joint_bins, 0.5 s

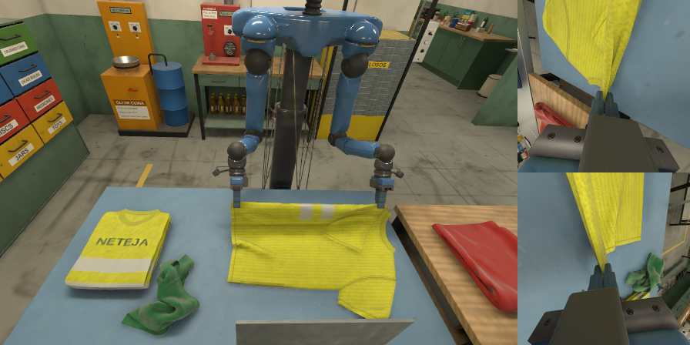R joints 15 -2 119 8 -86 -103, 511 -301 936, 52 0 -85, 85 0 52, 5. L joints 17 -1 118 9 -86 -105, 514 311 935, 52 0 -85, -85 0 -52, 6. Torso joints 716. Base. Camera 1191 -274 1690, -76 6 -65, 4 100 5

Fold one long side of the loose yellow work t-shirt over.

134 104 126 127 138 119 19 135 104 126 128 138 118 19 128 128 128 128
